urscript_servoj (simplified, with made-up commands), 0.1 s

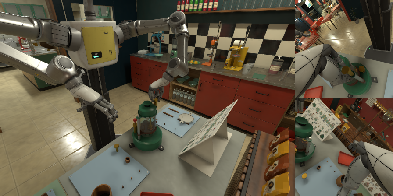R joints 94 89 -131 140 14 -35 90, 493 -287 343, 0 0 -100, 94 35 0, 104, tips 6 -38 115, 24 142 112, 6 143 112, -11 143 108. L joints 94 44 -125 91 -21 45 67, 524 76 282, 1 1 -100, 61 79 1, 11, tips 15 -32 134, 17 -69 135, 7 -49 68, -12 -46 60. Torso joints 909. Base. Camera 980 -506 700, -59 65 -48, 74 67 0
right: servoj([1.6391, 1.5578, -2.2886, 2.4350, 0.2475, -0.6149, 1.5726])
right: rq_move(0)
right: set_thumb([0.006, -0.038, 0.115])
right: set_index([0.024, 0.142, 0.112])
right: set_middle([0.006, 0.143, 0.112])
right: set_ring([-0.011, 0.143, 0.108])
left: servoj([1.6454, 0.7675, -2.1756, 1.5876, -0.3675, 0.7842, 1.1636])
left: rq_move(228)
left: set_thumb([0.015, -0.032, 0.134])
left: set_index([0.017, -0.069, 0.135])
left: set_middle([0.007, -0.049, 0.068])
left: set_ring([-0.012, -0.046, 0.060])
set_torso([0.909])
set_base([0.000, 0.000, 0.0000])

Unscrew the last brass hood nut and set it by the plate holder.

right: set_thumb([0.005, -0.039, 0.114])
right: set_index([0.025, 0.142, 0.112])
right: set_middle([0.007, 0.142, 0.113])
left: servoj([1.6462, 0.8714, -2.2067, 1.7771, -0.3027, 0.4106, 1.4402])
left: rq_move(255)
left: set_thumb([0.018, -0.053, 0.127])
left: set_index([0.020, -0.049, 0.128])
set_base([0.000, 0.000, 0.0002])
